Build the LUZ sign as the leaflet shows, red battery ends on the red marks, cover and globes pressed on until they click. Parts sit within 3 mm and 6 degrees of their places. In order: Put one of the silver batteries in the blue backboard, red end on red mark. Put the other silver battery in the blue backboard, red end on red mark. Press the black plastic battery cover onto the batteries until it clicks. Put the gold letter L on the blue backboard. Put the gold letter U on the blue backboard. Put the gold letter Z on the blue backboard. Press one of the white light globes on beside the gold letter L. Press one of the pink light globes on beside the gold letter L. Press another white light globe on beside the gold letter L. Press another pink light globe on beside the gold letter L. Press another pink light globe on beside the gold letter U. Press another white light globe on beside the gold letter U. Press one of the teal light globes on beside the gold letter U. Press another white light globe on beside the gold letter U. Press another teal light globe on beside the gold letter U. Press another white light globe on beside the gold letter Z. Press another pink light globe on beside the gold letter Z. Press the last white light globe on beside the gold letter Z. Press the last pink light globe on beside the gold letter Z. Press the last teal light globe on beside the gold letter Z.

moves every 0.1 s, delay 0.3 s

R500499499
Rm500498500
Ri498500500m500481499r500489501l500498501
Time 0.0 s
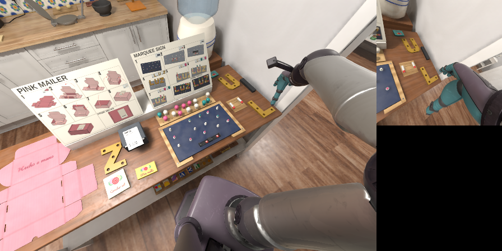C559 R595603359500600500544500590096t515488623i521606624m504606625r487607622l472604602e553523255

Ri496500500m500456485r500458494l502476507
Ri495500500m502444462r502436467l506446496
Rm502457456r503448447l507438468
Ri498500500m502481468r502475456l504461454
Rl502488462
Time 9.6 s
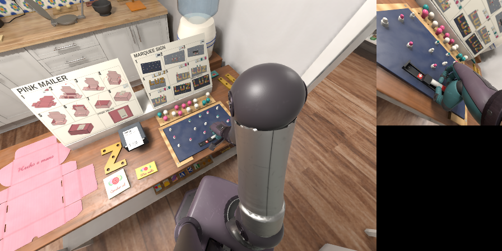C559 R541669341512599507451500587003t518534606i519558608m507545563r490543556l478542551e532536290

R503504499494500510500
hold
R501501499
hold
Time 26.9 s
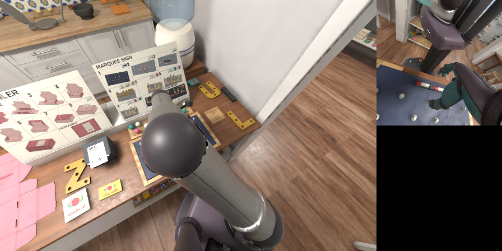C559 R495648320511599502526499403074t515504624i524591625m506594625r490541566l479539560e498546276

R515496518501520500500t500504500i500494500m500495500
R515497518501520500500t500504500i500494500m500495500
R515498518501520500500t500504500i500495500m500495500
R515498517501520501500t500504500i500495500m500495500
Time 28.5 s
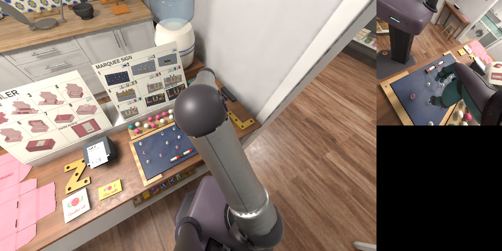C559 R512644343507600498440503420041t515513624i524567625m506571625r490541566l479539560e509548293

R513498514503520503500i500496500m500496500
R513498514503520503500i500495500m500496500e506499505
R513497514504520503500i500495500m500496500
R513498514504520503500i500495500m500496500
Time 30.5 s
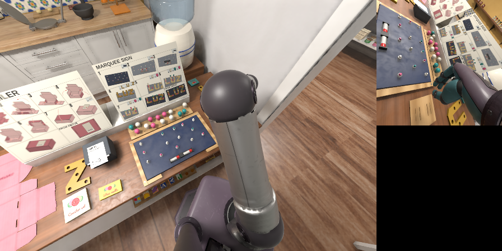C559 R532643368495599514402492519006t515529624i524550625m506550625r490540566l479539560e522545298

R512500514503520505500t500505500
R512500513502519504500t500505500
R512500513502519504500t500505500
R512499513502519504500
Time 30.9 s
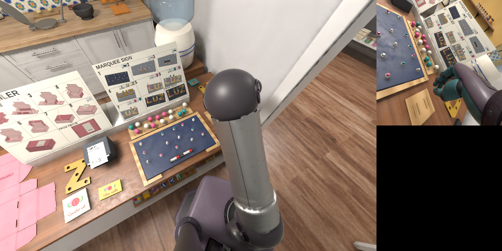C559 R535643374493598518409486539000t515537624i524550625m506550625r490540566l479539560e523545299

R512500513502520504500t500506498i499497499m500497499r500500499l500500499
R512500513502520504500t501510496i498494498m499495497r500500497l500500498
R512500514502520504500t500503498i499498499m500498499l500500497
R512500514502519504500t500503499i500498499r500500497
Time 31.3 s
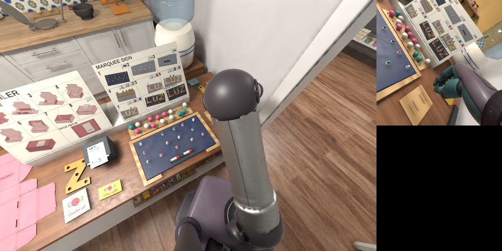C559 R539643378493597522420482558000t515540625i524551626m506551625r490540566l479539560e523545299

R512500514502519504500r500500497l500500497
R512500514501519504500l500501498
R512500514501520504500r500501498
R512500514501520504500e493504501
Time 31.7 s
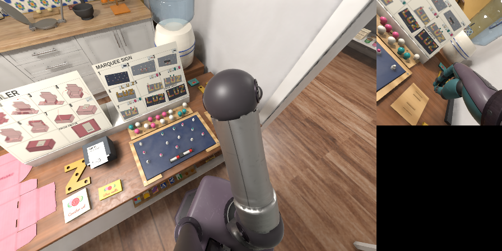C559 R543643384494597525436477573000t515541624i524550625m506550625r490540563l479539557e523545299

R512500514501520504500e491505501
R511500513501519503500
R508500509501514502500
hold
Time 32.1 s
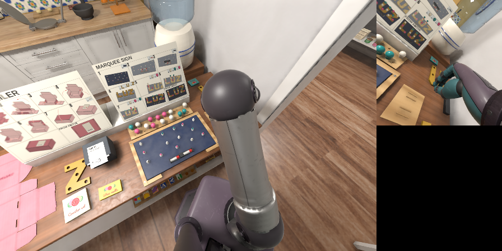C559 R547644389495596527455474585000t515541624i524550625m507550625r490541561l479540555e522546299

hold
R501499499
hold
hold
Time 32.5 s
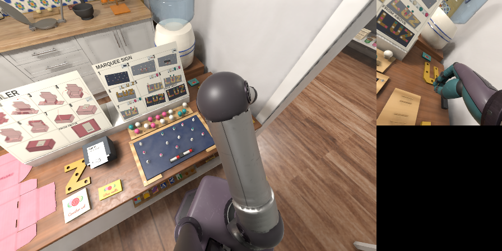C559 R549644392497596528469472591000t515541624i524550625m507550625r490541561l479540555e520547299

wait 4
R504499503500506501500
R508499508500512502500
R511500513500517503500
R512500515500519503500
R512500515500520503500
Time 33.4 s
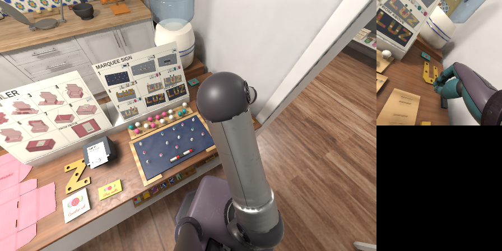C559 R550644393497596528472472592000t515541624i524550625m507550625r490541561l479540555e520547299

R512500515500520502500
R512500515500520502500
R512500516500520502500e494508505
R512500516500520502500e497507505
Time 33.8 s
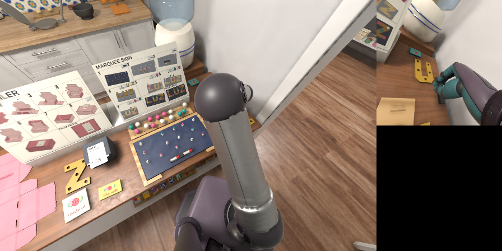C559 R554644398500596528493472596000t515541624i524550625m507550625r490541561l479540555e519548300

R513500516500520501500
R513500516500520501500
R513501517500521501500
R514500517500521501500
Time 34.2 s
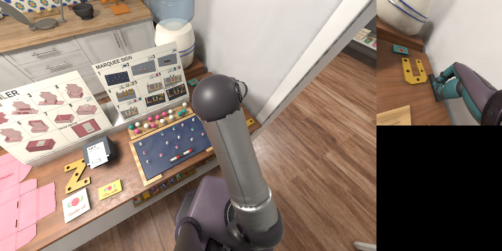C559 R558645403504596527515473595000t515541624i524550625m507550625r490541561l479540555e518550301

R513499517500520501500
R514499517500520500500
R513500518499520500500
R513502518499520500500
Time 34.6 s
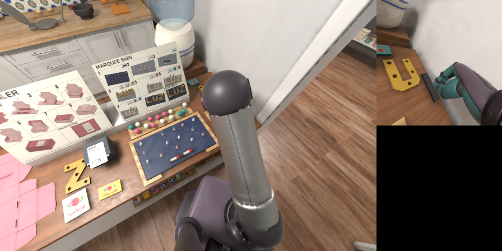C559 R562645409509596525537474589000t515541624i524550625m507550625r490541561l479540555e523550304

R513503518499520500500
R513506516499520500500
R512509516500520500500
R512512515500520500500e504529524
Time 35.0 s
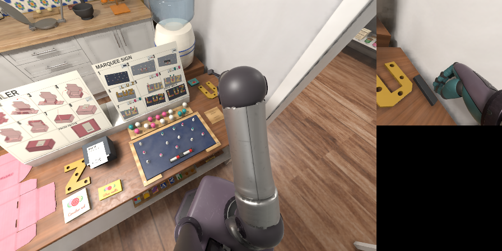C559 R566645415514597522556474579000t515541624i524550625m507550625r490541561l479540555e532551308

R511514515500519499500
R509517511500517499500
R506519506500515499500
R503520503500513500500
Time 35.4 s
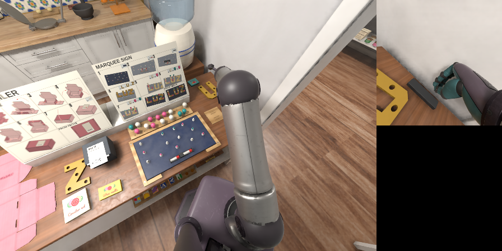C559 R570649421518597518572475564000t515541624i524550625m507550625r490541561l479540555e533558315

R502519502500512500500
R501514501
hold
hold
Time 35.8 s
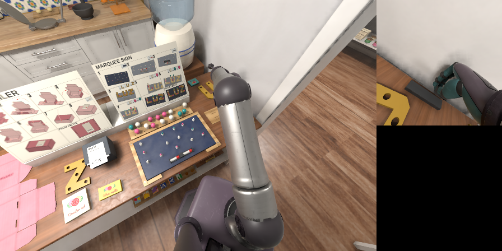C559 R573655423522597514582474551000t515541624i524550625m507550625r490541561l479540555e533568321

hold
hold
R501507499
R501516498
R501522498
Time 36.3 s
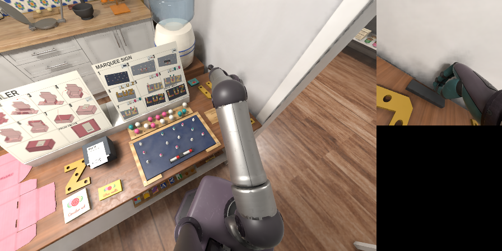C559 R573658423522597512585475547000t515541624i524550625m507550625r490541561l479540555e533572324

R500522498
R500515499
hold
hold
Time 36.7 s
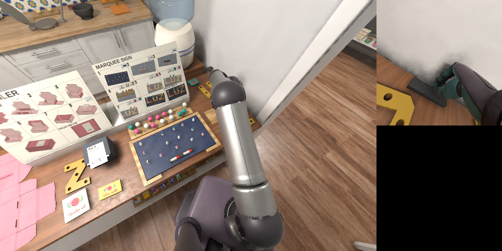C559 R573662423522597512585474547000t515541624i524550625m507550625r490541561l479540555e533574325

R500499498500501500500
R500499498
hold
hold
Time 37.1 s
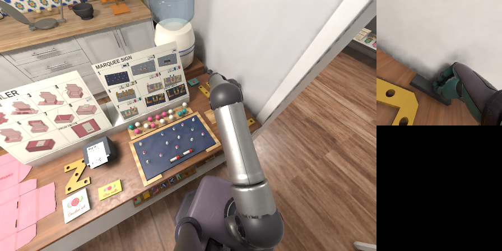C559 R573666423522597513584474547000t515541624i524550625m507550625r490541561l479540555e532577325

R501500499
R501501499
R501502499
R500502499
R500502498
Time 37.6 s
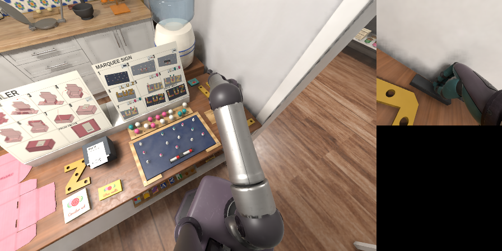C559 R573666423522597512585474546000t515541624i524550625m507550625r490541561l479540555e532577326

R500503498t501508497i499496499m499496498
R500499499t501513495i498494498m499494497r500501498l500501499
R501499499i498493497l500501498
Rr500501497
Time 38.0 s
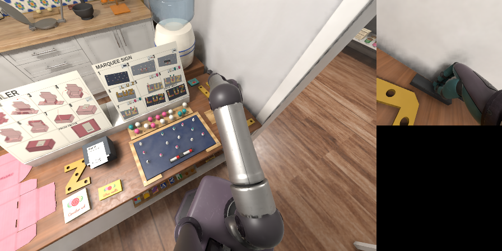C559 R573667423522597512585474546000t515541624i524550625m507550625r490541561l479540555e532578326

Rl500501498
Rr499501498l500501498
Ri498495498r499501498
Rt501509496i498496498m499496497l500500498
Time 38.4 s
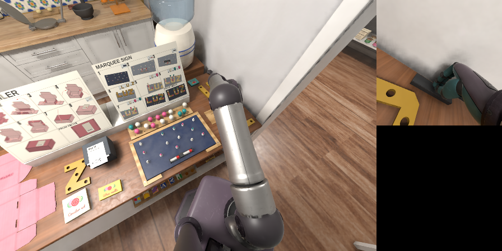C559 R573667423522597512585475546000t515543623i524549625m506549625r490542558l478541553e532578326

Rt500501499i499500500m499500500r500501498l500500498
R500500498r500500501l501499501
R500501495i500499500r500499502l501499502
R500501490r500498504l501499503
R501502486m501499499l501499503
R501502483t501507498i499495498m500496498
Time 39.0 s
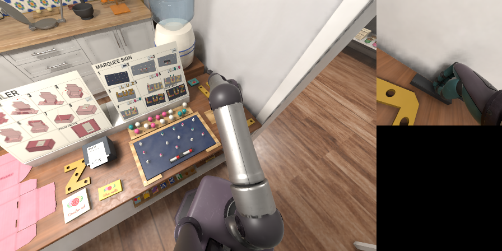C559 R573667423522597512585474546000t515542623i524550625m505550625r490543556l478542550e532578326

R501502481t502511496i498493497m500494497r500501499l500501500
R500502481t501511496r500501498l500501498
R500502481t501508497i498494498r500501497
R501502481t500499500i499499500m500499500l500501498
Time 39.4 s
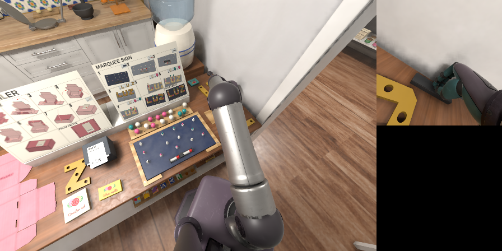C559 R573667420522597512585474546000t516543623i524550625m506550625r490541560l479540554e530576324

R501502481t499498501m501500500r500500499l500500499
R500503481t499501499i498497498m500498499r500500501l500499501
R500503485t500507497i498493497m500495497l501499501
Rt500509497i497492497m499494497r500501500l501500500
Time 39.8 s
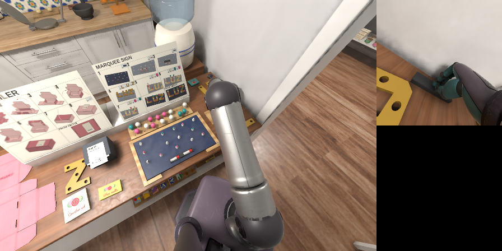C559 R573667415522597513585474546000t516545622i525551626m505549625r490542557l478541552e528572322

hold
Rt500509497m500494497r500501498l500501499
hold
hold
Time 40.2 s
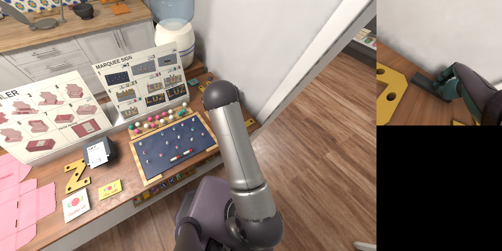C559 R573668410523597513585474546000t516545622i525551626m506550625r490542558l479541552e526570320

R501493499499500502500t500507498i498493497m500496498
R502487499497499504500t500497500i499502499m500505500r500498502l500500501
R503483500495499509500t499482502i502514500m500514501r500499504l501498505
R504482500493499512500t499475502i500521500m501524501r500498508l501498507
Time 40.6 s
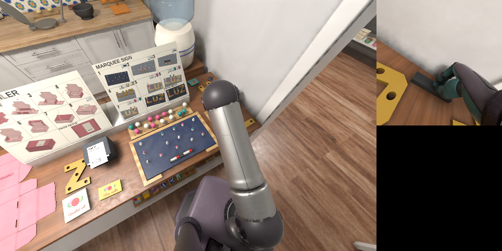C559 R573668410522597513585474546000t516546622i524552626m506549624r490543556l478542551e526569320

R504483502491499515500t499476502i500515500m500521501r500498507
R504484503491499516500i499512500r500499505l500499504
R503489502493499512500l500500502
Rr500500501
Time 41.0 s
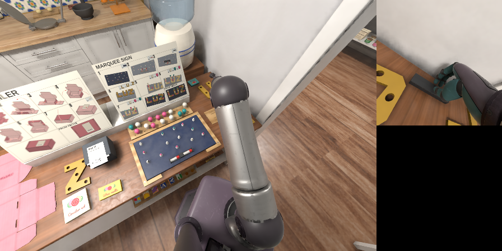C559 R573664410515599508586483548015t515532624i525563626m506562625r490542561l479540556e532565319

R500497499
hold
hold
hold
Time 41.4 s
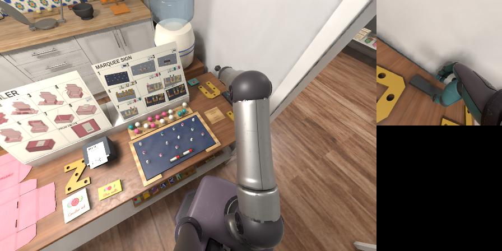C559 R573660411501600500587499550041t515519625i524574626m506575626r490540566l479539560e543561319

R500511499501501501500
R500523499
R499530499
R499528499
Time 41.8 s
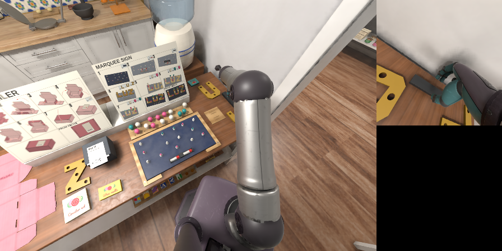C559 R573660411501600499587500550041t515518625i524575626m506575626r490540566l479539560e544561319

R500518499
hold
hold
hold
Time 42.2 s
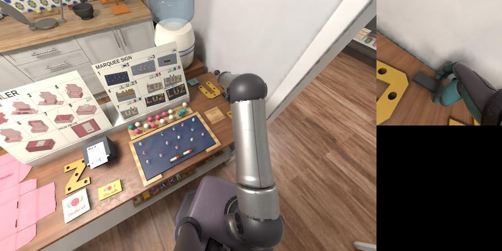C559 R573669411500600500587500549041t515518625i524575626m506575626r490540566l479539560e543566322

hold
Rt500506500i500494500m500494500
hold
Rt500506500i500493500
Rt500505500i500493500m500494500
Rt500505500i500493500m500494500
